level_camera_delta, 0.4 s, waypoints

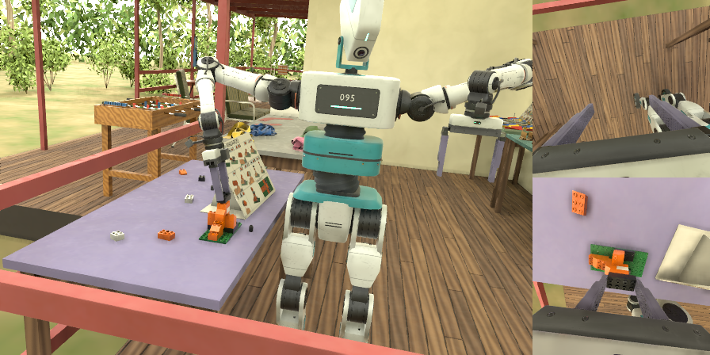R -117 483 1509, 23 97 -5, 23 0 97, 62. L 588 291 1245, 0 100 0, -98 0 22, 128. Base. Camera 618, 2 26 96, 100 -7 0

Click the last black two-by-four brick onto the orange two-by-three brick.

R501501498500500500490 L500500500 B500500500
